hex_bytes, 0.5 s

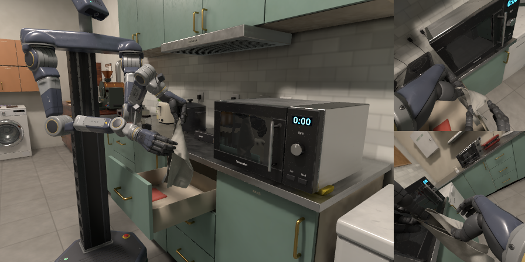R -98 240 973, 91 33 24, 26 0 -97, 44, tips 15 18 124, 21 76 126, 4 76 125, -13 77 122, -28 78 109. L -67 163 1016, 15 97 -19, -89 5 -45, 0, tips 13 -39 125, 19 -51 126, 4 -51 126, -13 -47 121, -27 -49 109. Camera 1271, 0 19 98, 100 0 0

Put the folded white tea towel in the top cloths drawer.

7C895E8408008008008AF800800800800800800800800800800800800800800800800800800800800800FF9800800800800800800800800800800800800800800800
